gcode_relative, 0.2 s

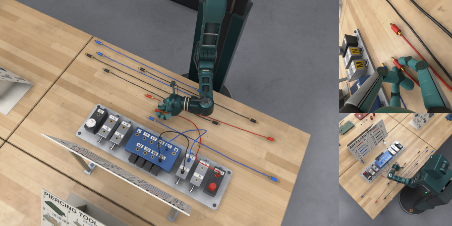R 440 -61 20, 18 -65 -74, -19 72 -67, 26, tips 0 29 107, 15 8 153, -15 9 153. Base. Camera 975 245 1233, -40 -19 -90, -46 89 2

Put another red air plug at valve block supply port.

G91 G1 X0.0 Y0.0 Z0.0 A0.0 B0.0 C0.0 S7.3
M100 (index) -6.0 -4.0 -6.9
M100 (middle) 5.1 -4.0 -6.8
